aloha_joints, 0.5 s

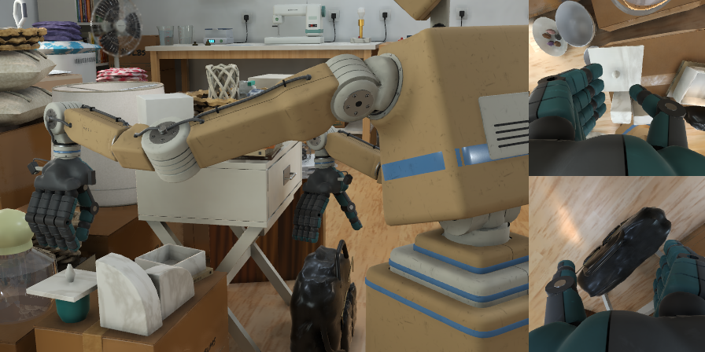R joints 57 -1 71 5 -116 -72, 613 -84 400, -17 0 -99, 0 100 0, 156, tips 0 -96 181, 43 93 184, 14 93 184, -14 93 184, -43 93 184. L joints 47 65 55 52 -101 105, 584 673 524, -3 6 -100, 54 -84 -6, 47, tips 0 37 180, 43 -35 183, 14 -35 183, -14 -35 183, -43 -35 183. Torso joints 126. Camera -876 1029 982, 84 -50 -22, -52 -86 -2
[0.827, 1.138, 0.968, 0.908, -1.758, 1.826, 0.30, 0.000, 0.037, 0.180, 0.043, -0.035, 0.183, 0.014, -0.035, 0.183, -0.014, -0.035, 0.183, -0.043, -0.035, 0.183, 0.987, -0.020, 1.238, 0.088, -2.022, -1.249, 1.00, 0.000, -0.096, 0.181, 0.043, 0.093, 0.184, 0.014, 0.093, 0.184, -0.014, 0.093, 0.184, -0.043, 0.093, 0.184, 0.126]

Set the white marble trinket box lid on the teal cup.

done
